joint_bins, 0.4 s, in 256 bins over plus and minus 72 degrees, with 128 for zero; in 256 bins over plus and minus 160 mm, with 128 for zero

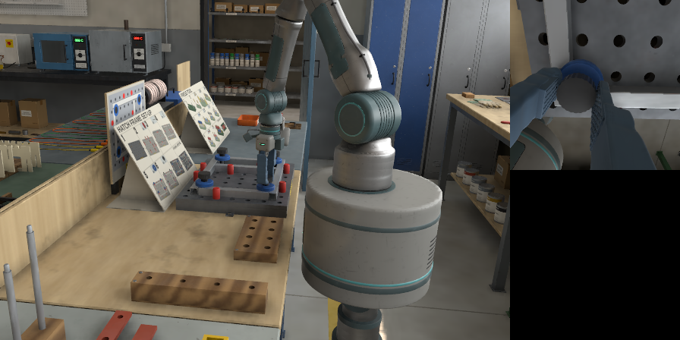R joints 26 29 136 1 15 151, 365 -161 96, 0 0 -100, 4 -100 0, 38. Torso joints 254. Base. Camera -217 1200 598, 40 -86 -31, -90 -43 2

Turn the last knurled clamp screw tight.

128 128 128 128 128 126 151 128 128 128 128
